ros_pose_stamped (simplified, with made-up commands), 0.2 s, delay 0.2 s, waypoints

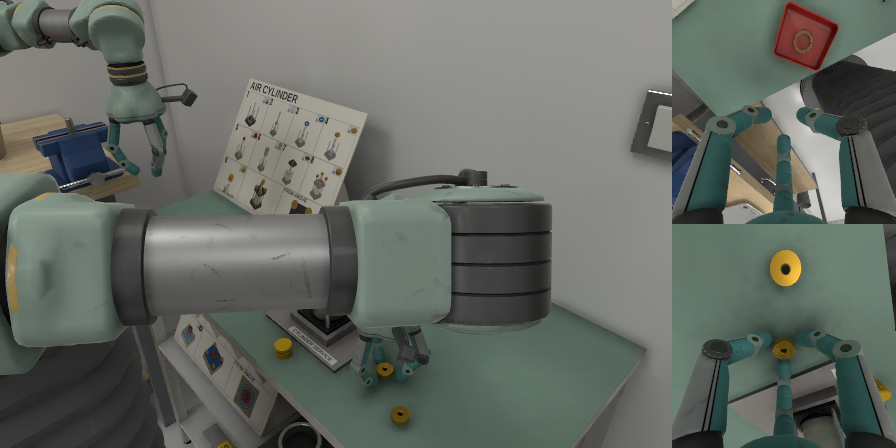R 486 -241 15, 0 0 -100, -45 89 0, 35, tips 0 -25 147, 22 13 147, -22 13 147. L 411 259 219, -1 0 -100, 0 -100 0, 34, tips 0 25 146, 21 -13 147, -22 -13 147. Base. Camera 81 -571 566, 60 63 -50, 71 -70 -3
right_pose: {position: {x: 0.4861, y: -0.2411, z: 0.0151}, orientation: {x: 0.230, y: -0.973, z: 0.001, w: 0.002}}
right_gripper: {position: 0.0347}
right_thumb: {thumb_x: 0.0000, thumb_y: -0.0251, thumb_z: 0.1466}
right_index: {index_x: 0.0219, index_y: 0.0126, index_z: 0.1468}
right_middle: {middle_x: -0.0220, middle_y: 0.0132, middle_z: 0.1467}
left_pose: {position: {x: 0.4107, y: 0.2588, z: 0.2190}, orientation: {x: 1.000, y: -0.001, z: -0.003, w: 0.002}}
left_gripper: {position: 0.0342}
left_thumb: {thumb_x: 0.0000, thumb_y: 0.0251, thumb_z: 0.1464}
left_index: {index_x: 0.0215, index_y: -0.0125, index_z: 0.1468}
left_middle: {middle_x: -0.0218, middle_y: -0.0128, middle_z: 0.1470}
base: {forward: 0.0000, left: 0.0000, turn_left: 0.000}

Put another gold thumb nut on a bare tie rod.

right_pose: {position: {x: 0.4863, y: -0.2408, z: 0.0143}, orientation: {x: 0.227, y: -0.974, z: 0.000, w: 0.002}}
right_gripper: {position: 0.0215}
right_thumb: {thumb_x: 0.0000, thumb_y: -0.0178, thumb_z: 0.1466}
right_index: {index_x: 0.0150, index_y: 0.0085, index_z: 0.1469}
right_middle: {middle_x: -0.0161, middle_y: 0.0091, middle_z: 0.1467}
left_pose: {position: {x: 0.4108, y: 0.2589, z: 0.2190}, orientation: {x: 1.000, y: 0.003, z: -0.005, w: 0.003}}
left_gripper: {position: 0.0349}
left_thumb: {thumb_x: 0.0000, thumb_y: 0.0249, thumb_z: 0.1472}
left_index: {index_x: 0.0218, index_y: -0.0126, index_z: 0.1470}
left_middle: {middle_x: -0.0216, middle_y: -0.0128, middle_z: 0.1471}
base: {forward: -0.0001, left: 0.0007, turn_left: 0.000}
